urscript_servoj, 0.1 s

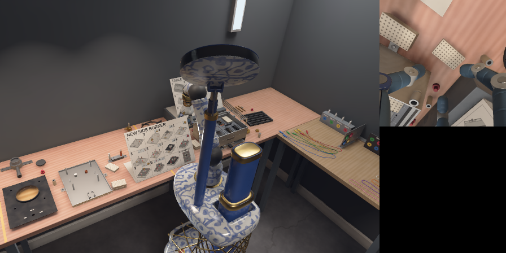R joints -9 25 -31 101 14 58 -32, 495 -128 117, -1 -2 -100, 100 7 -1, 57, tips 0 -36 146, 31 18 146, -32 19 146. Torso joints 510. Base. Camera -814 814 1202, 66 -49 -57, -55 -83 8
servoj([-0.1526, 0.4449, -0.5456, 1.7615, 0.2427, 1.0043, -0.5531])
rq_move(153)
set_thumb([0.000, -0.036, 0.146])
set_index([0.031, 0.018, 0.146])
set_middle([-0.032, 0.019, 0.146])
set_torso([0.510])
set_base([0.000, 0.000, 0.0000])

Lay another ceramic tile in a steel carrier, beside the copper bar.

servoj([-0.1407, 0.4482, -0.5140, 1.7911, 0.2547, 0.9757, -0.6220])
set_thumb([0.000, -0.037, 0.146])
set_middle([-0.032, 0.018, 0.146])
set_base([0.000, 0.000, 0.0002])
